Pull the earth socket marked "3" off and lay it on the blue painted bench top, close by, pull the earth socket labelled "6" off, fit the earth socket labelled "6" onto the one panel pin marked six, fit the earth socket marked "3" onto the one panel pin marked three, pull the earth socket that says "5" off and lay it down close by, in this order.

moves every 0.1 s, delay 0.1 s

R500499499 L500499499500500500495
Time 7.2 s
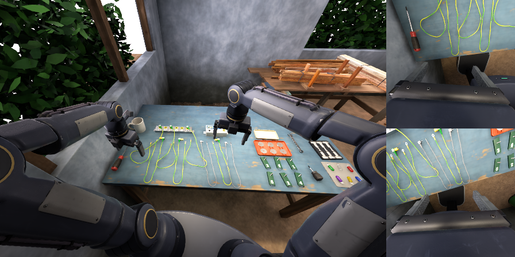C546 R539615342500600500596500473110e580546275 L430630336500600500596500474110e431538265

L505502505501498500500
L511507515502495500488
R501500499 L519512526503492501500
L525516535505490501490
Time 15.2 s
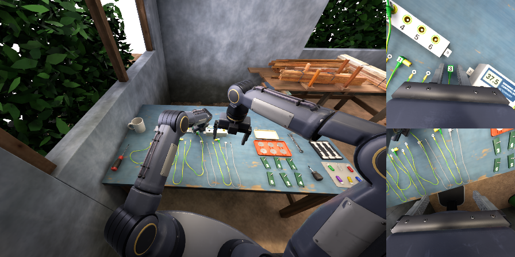C546 R539615341500600500596500473110e579546275 L507680415483593533589500546032e482586338

L494481500
L487481502501499500500
L470488506500497500500e481494502
L454495510500495500500e473498506
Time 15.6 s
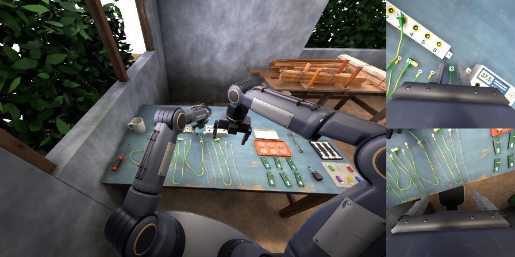C546 R539615341500600500596500473110e579546275 L504672416483593534588499547032e480581336

L446499512500494500500
L445499512500494500500
L446499512500494500500
L445499513500494500500
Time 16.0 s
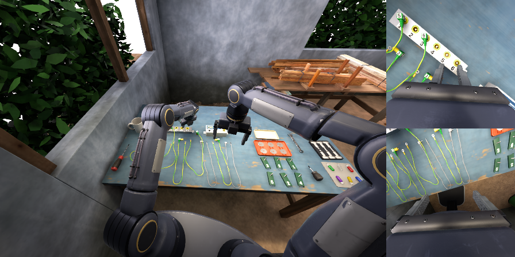C546 R539615341500600500596500473110e579546275 L483671421480593532584500554032e468580338

L449501512500495500500
L455503510501496500500
L471509506501497500500
L485514502
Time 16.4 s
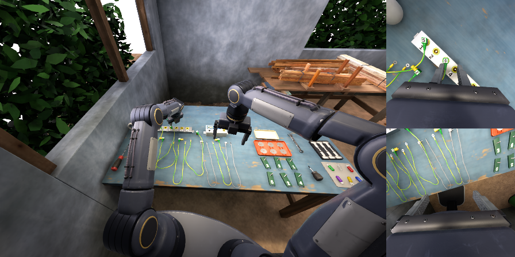C546 R539615341500600500596500473110e579546275 L461672426478593530580499560032e458582340

L496515500
L499513499
L501511499
L501509499
